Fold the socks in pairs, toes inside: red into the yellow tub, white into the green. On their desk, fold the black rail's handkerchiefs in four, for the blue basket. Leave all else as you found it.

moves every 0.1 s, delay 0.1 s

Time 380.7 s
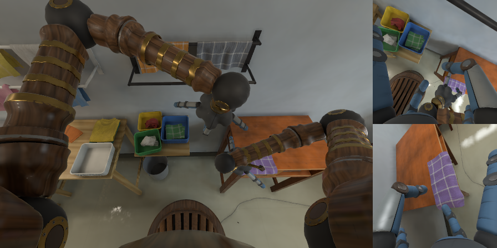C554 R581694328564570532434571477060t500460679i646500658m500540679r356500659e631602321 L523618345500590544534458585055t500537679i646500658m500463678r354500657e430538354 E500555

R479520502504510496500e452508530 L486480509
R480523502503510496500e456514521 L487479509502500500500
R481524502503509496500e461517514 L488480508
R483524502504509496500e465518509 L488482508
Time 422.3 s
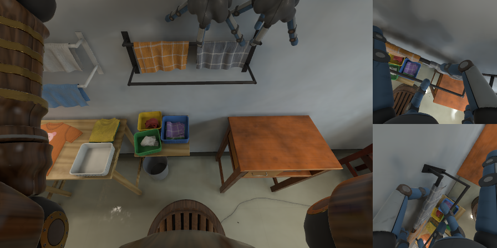C555 R566563402499587550467547418044t500468679i644500660m500532679r357500660e645523302 L517564402499587549534454582045t500532679i645500659m500468679r354500658e417520345 E500554

hold
R499504502 L499504502
R498508504 L499508504
R498510505 L498511505
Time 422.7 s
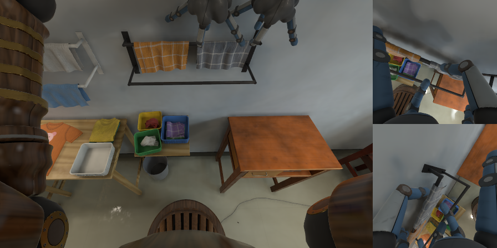C555 R566564403499587550467547418044t500468679i644500660m500532679r357500660e645524303 L517564403499587550534453582045t500532679i645500659m500468679r354500658e417520346 E500554

R498510506 L498511506
R498511506 L498512506
R498512506 L498512506
R498512506 L498512506
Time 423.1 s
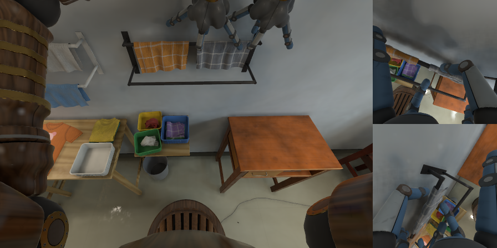C555 R566569406499587550467547418044t500468679i644500660m500532679r357500660e645527305 L517570406499587549534454582045t500532679i645500659m500468679r354500658e417523347 E500554

R498511506e497505507 L499511505
R499510505 L499510504
R499508504 L498508504501500499500
R498504501 L498504502
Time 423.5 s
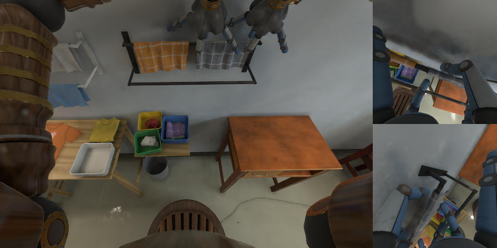C555 R566575409499587550467547418044t500468679i644500660m500532679r357500660e644529307 L517575408499587550534454582045t500532679i645500659m500468679r354500658e417526348 E500554

hold
hold
L499499498
R499499499
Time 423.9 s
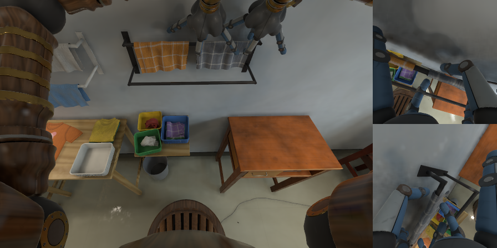C555 R566576410499587550467547418044t500468679i644500660m500532679r357500660e644530307 L517576409500586550533453582045t500532679i645500659m500468679r354500658e416527348 E500554

hold
Rt500506500i502500498m500495500r497500497 Lt500495500m500505500
R499499499500500499500
Rt500506500m500494500 L498498498t500495500m500506500
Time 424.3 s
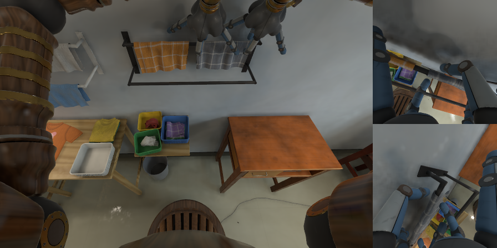C555 R566576410499587550467547418039t500471679i643500660m500530679r357500661e644530307 L517576409500586550533453582041t500530679i645500659m500470679r354500658e416527348 E500554

Rt500506500m500494500 Lt500495500m500506500
Rt500506500m500494500 Lt500495500m500506500
Rt500506500m500494500 Lt500495500m500506500
Rt500506499m500494499 Lt500495500m500506500
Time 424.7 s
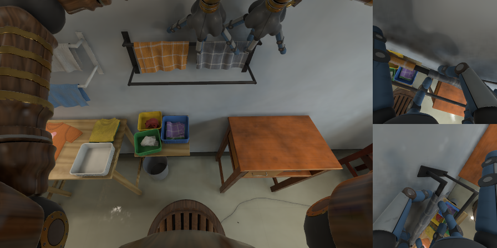C555 R566576410500587550467547418025t500479679i643500661m500523679r358500661e644530308 L517576409500586550533453582027t500523679i645500659m500476679r354500658e416527348 E500554

Rt500506499m500494499 Lt500495500m500506500
Rt500506499m500494499 Lt500495500m500506500
R498498497t500502499m500495500 L498499498t500494499m500506499
Rt500501499m500495500 L498499497t500493499m500507499
